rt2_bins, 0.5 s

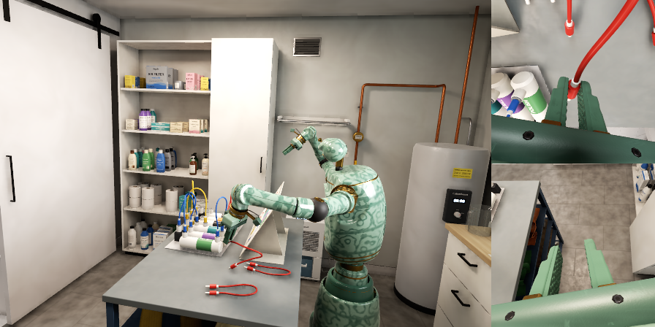R 435 -381 364, 73 13 -67, 24 -97 8, 28. L 567 587 135, 29 -15 -95, 39 92 -2, 13. Base. Camera 292 1710 642, 19 -97 -17, -98 -20 4

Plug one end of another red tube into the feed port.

0 128 128 128 128 128 128 189 91 144 210 117 89 115 255 128 128 128
